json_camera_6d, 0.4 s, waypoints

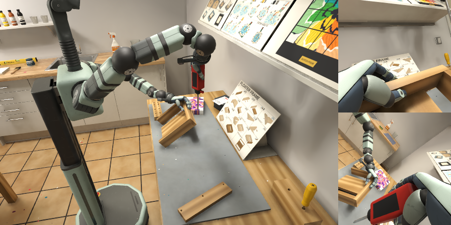R 108 -151 885, 4 76 65, -7 -64 76, 26, tips -16 18 97, 17 52 103, 5 61 105, -13 61 102. L 104 -21 1234, 47 81 -34, -77 57 28, 12, tips 12 -26 104, 14 -50 105, 3 -51 105, -11 -52 102. Base. Camera 816, -7 -85 -53
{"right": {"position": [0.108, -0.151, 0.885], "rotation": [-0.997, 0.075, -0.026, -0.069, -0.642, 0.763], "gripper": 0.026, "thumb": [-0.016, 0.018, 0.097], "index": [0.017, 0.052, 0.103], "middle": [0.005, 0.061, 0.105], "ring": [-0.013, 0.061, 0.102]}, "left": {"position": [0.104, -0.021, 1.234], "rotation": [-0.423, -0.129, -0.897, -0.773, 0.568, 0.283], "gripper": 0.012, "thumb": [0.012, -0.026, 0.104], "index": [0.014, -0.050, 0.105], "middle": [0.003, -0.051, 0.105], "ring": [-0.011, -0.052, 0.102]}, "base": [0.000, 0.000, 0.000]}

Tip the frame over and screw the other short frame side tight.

{"right": {"position": [0.107, -0.151, 0.884], "rotation": [-0.997, 0.076, -0.024, -0.068, -0.641, 0.764], "gripper": 0.012, "thumb": [0.011, 0.065, 0.077], "index": [0.017, 0.031, 0.093], "middle": [0.004, 0.045, 0.099], "ring": [-0.010, 0.053, 0.100]}, "left": {"position": [0.131, 0.015, 1.263], "rotation": [-0.220, -0.233, -0.947, -0.921, 0.369, 0.123], "gripper": 0.000, "thumb": [0.018, -0.060, 0.086], "index": [0.017, -0.031, 0.096], "middle": [0.004, -0.042, 0.101], "ring": [-0.010, -0.048, 0.101]}, "base": [0.000, 0.000, 0.001]}
